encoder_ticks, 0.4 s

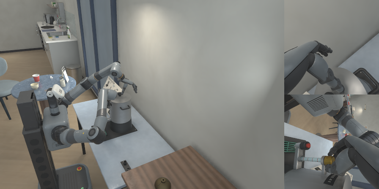R joints 94 68 -50 112 146 -70 -82, 432 17 271, 34 47 -82, -81 59 1, 25, tips 17 26 124, 25 67 125, 6 66 125, -13 40 67. L joints 121 32 -66 41 -98 93 -145, 632 -24 379, 0 0 -100, -100 0 0, 96, tips 17 13 122, 29 -106 123, 6 -107 125, -18 -107 121. Torso joints 385. Base. Camera 174 -1391 1115, 34 82 -46, 93 -38 2
3120,2826,1481,3324,3704,1257,1113,25,17,26,124,25,67,125,6,66,125,-13,40,67,3428,2413,1292,2510,927,3108,393,96,17,13,122,29,-106,123,6,-107,125,-18,-107,121,385,0,0,2048

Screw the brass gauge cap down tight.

3197,2908,1408,3451,3584,1414,1369,7,19,49,117,24,54,122,6,56,121,-13,40,62,3427,2415,1293,2511,928,3108,393,96,17,13,122,29,-106,123,6,-107,125,-18,-107,121,385,0,0,2048
